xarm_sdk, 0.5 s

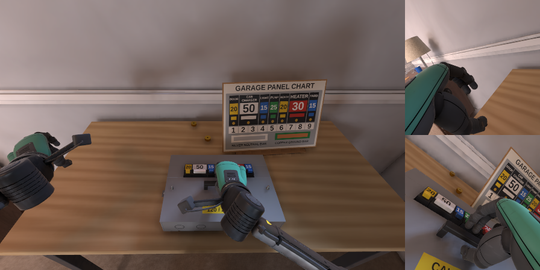R 418 -80 95, 34 -2 -94, 94 -7 34, 28, tips 15 25 124, 24 68 126, 6 68 126, -10 40 64, -22 40 58. L 467 359 196, 52 17 -84, -57 -66 -48, 48, tips 15 -15 124, 24 -78 125, 6 -78 125, -10 -40 66, -21 -39 60. Base. Camera 122 -5 554, 74 -5 -67, -6 -100 0
right.set_servo_cartesian([418.3, -80.4, 95.1, 160.3, -0.4, 85.6])
right.set_gripper_position(246)
right.move_thumb(14.6, 25.3, 124.2)
right.move_index(24.2, 67.9, 125.7)
right.move_middle(6.0, 68.2, 125.8)
right.move_ring(-10.2, 40.4, 64.1)
right.move_little(-21.8, 39.7, 57.6)
left.set_servo_cartesian([466.9, 358.9, 196.1, -150.1, -14.3, -49.0])
left.set_gripper_position(427)
left.move_thumb(15.3, -14.7, 124.2)
left.move_index(23.6, -78.0, 125.0)
left.move_middle(6.0, -77.8, 124.8)
left.move_ring(-9.7, -40.1, 66.0)
left.move_little(-21.5, -38.8, 59.8)
base.move(0.0, 0.0, 0.0)

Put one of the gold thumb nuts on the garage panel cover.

right.set_servo_cartesian([417.9, -80.4, 143.3, 160.3, -0.4, 85.6])
right.move_thumb(14.6, 24.8, 124.2)
right.move_index(24.2, 68.0, 125.7)
right.move_middle(6.0, 68.2, 124.9)
right.move_ring(-10.2, 40.2, 65.7)
right.move_little(-21.4, 39.4, 58.7)
left.set_servo_cartesian([466.9, 358.7, 196.3, -150.1, -14.3, -49.0])
left.set_gripper_position(425)
left.move_thumb(15.3, -15.0, 124.2)
left.move_index(23.6, -77.3, 125.1)
left.move_middle(6.0, -77.6, 125.0)
left.move_ring(-9.7, -40.1, 65.8)
left.move_little(-21.1, -38.9, 59.2)
base.move(0.0, -0.2, 0.0)
